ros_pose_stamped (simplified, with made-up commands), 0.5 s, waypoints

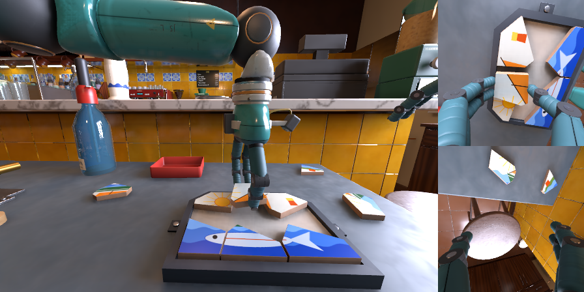R 441 -383 159, 41 -15 -90, 90 24 37, 126, tips 0 -75 146, 12 74 147, -12 74 147. L 437 -45 53, 3 -1 -100, -99 -11 -3, 52, tips 0 36 145, 12 -33 146, -12 -35 147. Base. Camera 192 2 184, 98 2 -21, 2 -100 0
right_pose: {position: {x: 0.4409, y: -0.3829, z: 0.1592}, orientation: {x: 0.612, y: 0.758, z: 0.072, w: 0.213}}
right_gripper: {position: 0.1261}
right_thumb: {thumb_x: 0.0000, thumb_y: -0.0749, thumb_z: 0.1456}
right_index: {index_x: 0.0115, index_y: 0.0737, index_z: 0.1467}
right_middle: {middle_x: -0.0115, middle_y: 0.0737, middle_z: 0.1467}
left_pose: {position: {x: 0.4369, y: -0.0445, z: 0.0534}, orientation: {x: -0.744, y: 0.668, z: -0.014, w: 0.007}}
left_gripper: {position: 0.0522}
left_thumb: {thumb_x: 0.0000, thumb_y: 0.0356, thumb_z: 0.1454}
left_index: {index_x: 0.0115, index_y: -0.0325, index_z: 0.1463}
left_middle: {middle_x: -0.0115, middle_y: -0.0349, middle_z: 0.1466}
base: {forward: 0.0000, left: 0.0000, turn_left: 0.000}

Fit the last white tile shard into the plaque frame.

right_pose: {position: {x: 0.4408, y: -0.3829, z: 0.1592}, orientation: {x: 0.612, y: 0.758, z: 0.073, w: 0.213}}
right_middle: {middle_x: -0.0115, middle_y: 0.0736, middle_z: 0.1468}
left_pose: {position: {x: 0.4374, y: -0.0445, z: 0.0528}, orientation: {x: -0.740, y: 0.673, z: -0.002, w: 0.008}}
left_gripper: {position: 0.0374}
left_thumb: {thumb_x: 0.0000, thumb_y: 0.0255, thumb_z: 0.1435}
left_index: {index_x: 0.0115, index_y: -0.0253, index_z: 0.1452}
left_middle: {middle_x: -0.0115, middle_y: -0.0262, middle_z: 0.1455}
